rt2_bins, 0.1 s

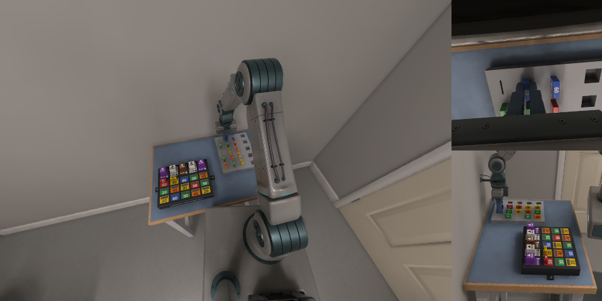R 578 120 35, 1 0 -100, 19 -98 0, 8. Camera -3 147 710, 59 -3 -81, -5 -100 0

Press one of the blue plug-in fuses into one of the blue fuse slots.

0 128 128 128 128 128 128 255
